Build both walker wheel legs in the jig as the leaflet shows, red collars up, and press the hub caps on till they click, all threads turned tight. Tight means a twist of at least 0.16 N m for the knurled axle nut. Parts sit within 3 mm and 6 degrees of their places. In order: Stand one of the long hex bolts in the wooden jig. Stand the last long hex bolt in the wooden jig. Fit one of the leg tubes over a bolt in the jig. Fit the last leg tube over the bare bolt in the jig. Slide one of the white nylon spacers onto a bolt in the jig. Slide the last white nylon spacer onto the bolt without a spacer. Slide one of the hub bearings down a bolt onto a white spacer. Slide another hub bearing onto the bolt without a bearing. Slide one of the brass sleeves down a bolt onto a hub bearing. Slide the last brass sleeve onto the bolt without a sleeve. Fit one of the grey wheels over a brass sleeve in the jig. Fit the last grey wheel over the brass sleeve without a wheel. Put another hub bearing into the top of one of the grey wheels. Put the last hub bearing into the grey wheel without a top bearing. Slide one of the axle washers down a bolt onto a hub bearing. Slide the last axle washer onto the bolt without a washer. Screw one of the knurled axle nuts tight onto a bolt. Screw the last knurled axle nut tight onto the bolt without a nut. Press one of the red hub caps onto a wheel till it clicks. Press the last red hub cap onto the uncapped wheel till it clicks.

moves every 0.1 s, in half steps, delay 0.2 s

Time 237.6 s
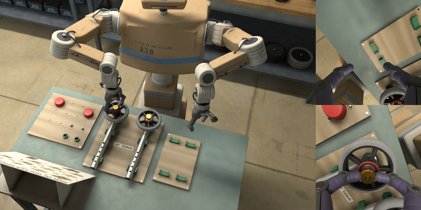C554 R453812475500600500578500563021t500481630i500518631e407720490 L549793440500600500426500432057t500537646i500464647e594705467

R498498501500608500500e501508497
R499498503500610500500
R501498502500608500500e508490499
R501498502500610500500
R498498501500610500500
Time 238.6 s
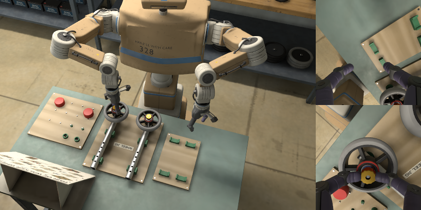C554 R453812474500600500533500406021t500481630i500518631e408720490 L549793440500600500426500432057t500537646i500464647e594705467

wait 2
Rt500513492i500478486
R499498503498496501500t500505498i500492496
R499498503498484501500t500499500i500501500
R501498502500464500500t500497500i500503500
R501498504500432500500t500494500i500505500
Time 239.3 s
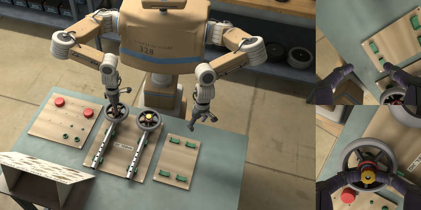C554 R453812474500600500523500403021t500481630i500518631e407720490 L549793440500600500426500432057t500537646i500464647e594705467

R501498504500406500500i500506500e506488500
R501496504500390500500t500497500i500504500
R501496504500386500500t500501500i500502500
R501498504500388500500t500501500
R501498502500388500500e504490501
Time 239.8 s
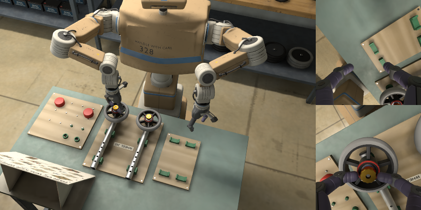C554 R453812474500600500577500436032t500475630i500524631e408718490 L549793440500600500426500432057t500537646i500464647e594705467

R501498502500384500500
R501498504500386500500
R499496504500388500500
R499496503500386500500e505488503
R499498503500388500500
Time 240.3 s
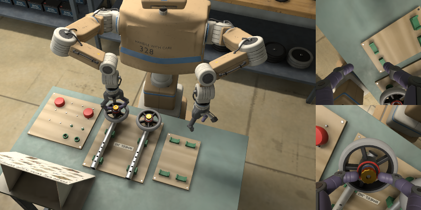C554 R453812475500600500595500530032t500476630i500524631e409716490 L549793440500600500426500432057t500537646i500464647e594705467

R499498504498388501500
R499498503498386501500e504490501
R499498503500388500500
R499498503500388500500
R501496502500386500500e507488502
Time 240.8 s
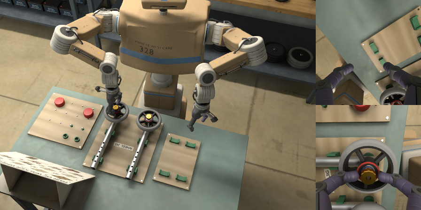C554 R453812475500600500525500597032t500476630i500524631e410713491 L549793440500600500426500432057t500537646i500464647e594705467

R501496502500386500500
R501498502500386500500
R498498501500388500500
R498498501500388500500e509488501
R501496502500386500500
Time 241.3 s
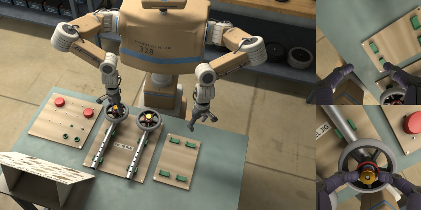C554 R453812475500600501432500573032t500476630i500524631e412711491 L549793440500600500426500432057t500537646i500464647e594705467

R501496502500384500500
R501498502499388498500
R499498503499386498500e507490502
R499498503500390500500e502500499
R501498502500386500500
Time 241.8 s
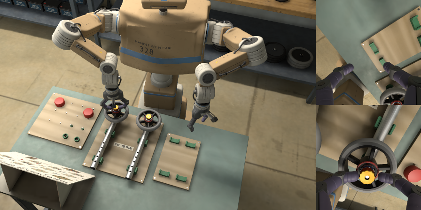C554 R453812475500600501402500481032t500476630i500524631e413708492 L549793440500600500426500432057t500537646i500464647e594705467

R503498501500386500500
R500496500500394500500
R501498502500432500500
R501498502
hold
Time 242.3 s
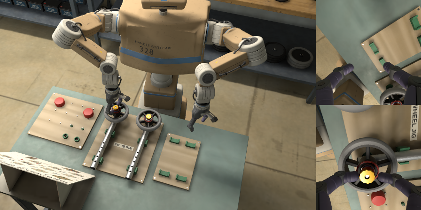C554 R453812474499600500461500408032t500476630i500524631e415707492 L549793440500600500426500432057t500537646i500464647e594705467

R499496503500500500500
hold
hold
R501498502
hold
R499500503
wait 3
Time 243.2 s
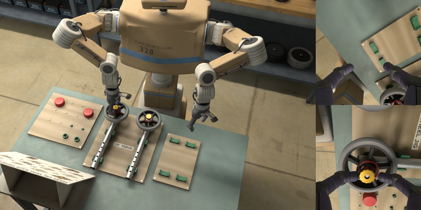C554 R453812474500600501473500404032t500476630i500524631e415707492 L549793440500600500426500432057t500537646i500464647e594705467

Rt500505500i500495499
hold
Ri500495500
Rt500498500i500495500
Ri500500501
Rt500505497i500490495
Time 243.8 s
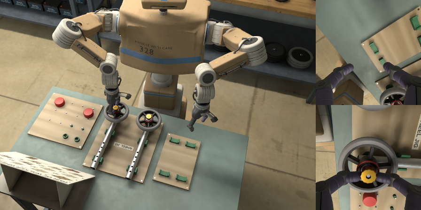C554 R453812474500600501473500404024t500480630i500520631e415707492 L549793440500600500426500432057t500537646i500464647e594705467

Rt500513493i500481488
Rt500519490i500473482
R501498502498524501500i500475483
R503496503498568501500t500518490i500474483
R503496503499604498500
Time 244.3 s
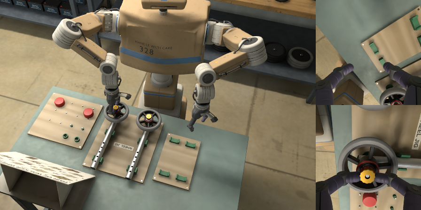C554 R453812474499600501472500404020t500480629i500517629e415707492 L549793440500600500426500432057t500537646i500464647e594705467

R503498503499618498500
R501498504500618500500e494510496
R501498504500618500500
R501498504500616500500
R501498504500620500500
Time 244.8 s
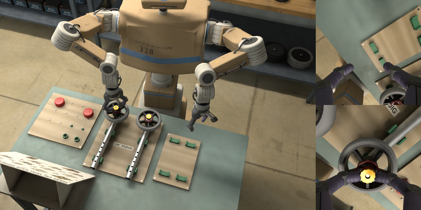C554 R453812475500600500407500464020t500481630i500517630e413709492 L549793440500600500426500432057t500537646i500464647e594705467

R501498504500620500500e493512498
R501498502500618500500
R501498502500616500500
R501498502500616500500e495510497
R501498504500618500500
